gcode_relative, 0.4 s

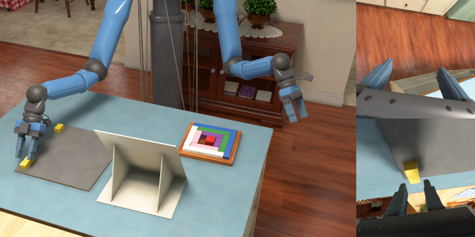R 604 -632 53, 58 -27 -77, 42 91 0, 35. L 599 402 106, 60 22 -77, 62 -74 27, 94. Base. Camera 1862 -331 1031, -81 16 -56, 18 98 2

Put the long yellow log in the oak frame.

T1 G91 G1 X-0.5 Y0.5 Z-6.2
